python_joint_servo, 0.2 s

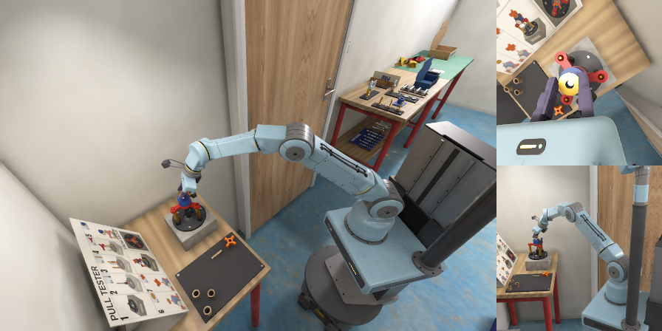R joints 16 50 -9 62 21 47 123, 778 -216 236, 57 5 -82, 8 -100 0, 32. Torso joints 475. Base. Camera 625 420 870, -14 -74 -66, -98 20 -2
arm.servo_j([0.279, 0.864, -0.161, 1.082, 0.369, 0.823, 2.139])
arm.gripper.move(0.032)
torso.move(0.475)
base.move(0.000, 0.000, 0.000)

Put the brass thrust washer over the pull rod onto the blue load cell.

arm.servo_j([0.279, 0.872, -0.156, 1.093, 0.381, 0.801, 2.136])
arm.gripper.move(0.000)
